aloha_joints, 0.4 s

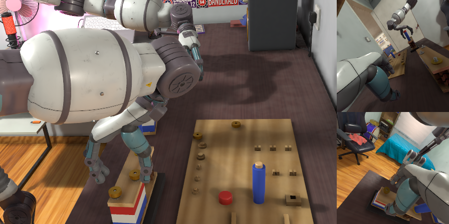R joints 83 60 -87 92 107 -103 -132, 542 -393 155, 0 0 -100, -97 25 0, 71, tips 22 12 153, 34 104 155, 9 103 155. L joints 59 46 -57 73 126 -59 -83, 726 206 99, 8 -42 -90, -15 89 -43, 60, tips 21 -18 153, 30 -98 154, 6 -99 154. Torso joints 548. Base. Camera 666 -1069 634, -2 89 -46, 100 -2 -10
[1.023, 0.796, -1.000, 1.276, 2.193, -1.023, -1.453, 0.51, 0.021, -0.018, 0.153, 0.030, -0.098, 0.154, 0.006, -0.099, 0.154, 1.447, 1.042, -1.511, 1.607, 1.873, -1.802, -2.306, 0.60, 0.022, 0.012, 0.153, 0.034, 0.104, 0.155, 0.009, 0.103, 0.155, 0.548, 0.000, 0.000, 0.000]

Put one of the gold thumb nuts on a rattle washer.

[1.128, 0.791, -1.128, 1.208, 2.211, -1.206, -1.045, 0.59, 0.021, -0.013, 0.153, 0.030, -0.103, 0.154, 0.006, -0.104, 0.154, 1.501, 0.889, -1.521, 1.354, 1.894, -1.839, -2.327, 0.39, 0.022, 0.025, 0.153, 0.034, 0.090, 0.155, 0.009, 0.089, 0.155, 0.548, 0.000, 0.000, 0.000]
